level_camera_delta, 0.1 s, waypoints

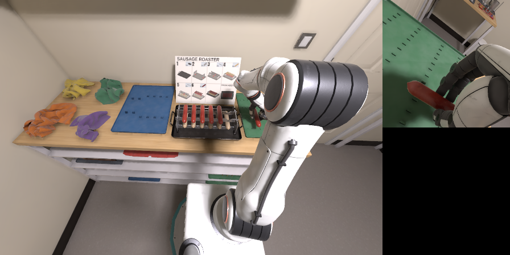R 394 602 534, 7 100 0, 100 -7 -5, 21, tips 21 45 176, 33 87 178, 9 87 178, -14 58 84, -30 58 76. Base. Head 3 53. Camera 1535, 0 80 60, 100 0 0

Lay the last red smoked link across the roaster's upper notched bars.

R411453502500500501485t501511497i499495499m500494497r499501497l500501496 B500500500
